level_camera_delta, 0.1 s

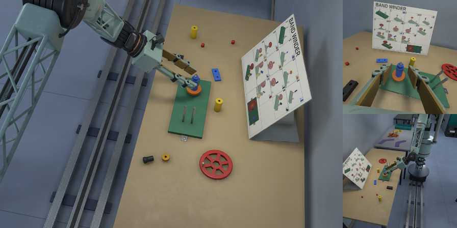R 154 1229 1086, 81 58 -4, -4 0 -100, 62. Base. Camera 1331, 5 80 59, 100 -7 0

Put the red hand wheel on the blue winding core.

R484475493500504500540 B500500500
